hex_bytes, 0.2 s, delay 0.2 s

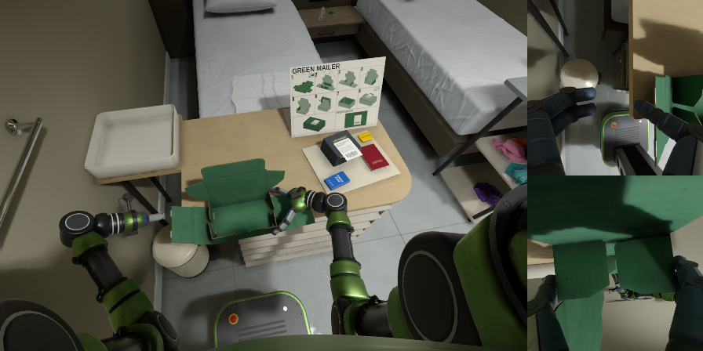R 22 815 356, -90 41 -18, 20 0 -98, 126, tips 0 -88 138, 12 82 142, -12 86 140. L -374 786 313, 18 88 43, 97 -24 8, 46, tips 0 32 130, 12 -31 131, -12 -31 131. Base. Head -10 58. Camera 864, 0 85 53, 100 0 0

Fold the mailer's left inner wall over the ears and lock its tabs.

8008008008008008000008008008008008008008008008007DA86786C800800800A21800800800800800800800800800800800800800800
